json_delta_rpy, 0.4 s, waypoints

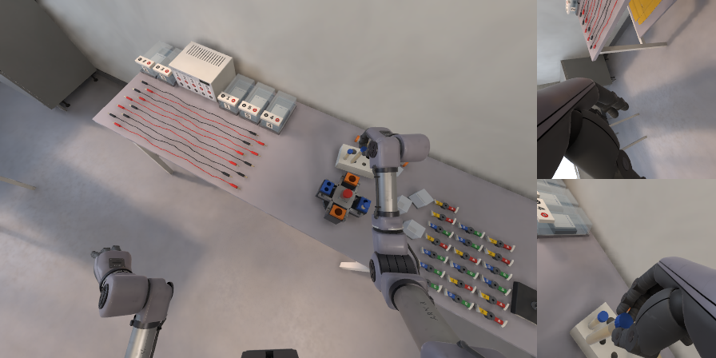R 585 -363 242, 1 1 -100, 100 -2 1, 14, tips 15 32 124, 22 61 125, 5 61 125, -12 41 57, -27 39 53. L 189 448 261, -34 69 -63, -94 -21 27, 96, tips 15 12 123, 26 -105 124, 5 -106 125, -16 -106 122, -40 -102 103. Base. Camera 216 -2 916, 36 -1 -93, -3 -100 0

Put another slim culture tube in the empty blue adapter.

{"right": {"position": {"x": -78.6, "y": 87.7, "z": 21.9}, "rotation": {"roll": 1.4, "pitch": 0.4, "yaw": 10.8}, "grip": 0.01, "thumb": {"thumb_x": 1.3, "thumb_y": 13.9, "thumb_z": -4.0}, "index": {"index_x": 0.0, "index_y": -5.5, "index_z": -1.6}, "middle": {"middle_x": 0.0, "middle_y": -9.0, "middle_z": -4.0}, "ring": {"ring_x": 0.1, "ring_y": 0.4, "ring_z": -0.8}, "little": {"little_x": -0.1, "little_y": 1.3, "little_z": -1.6}}, "left": {"position": {"x": -0.1, "y": 0.4, "z": 0.5}}, "base": {"forward": -0.1, "left": 0.3, "turn_left": 0.0}}
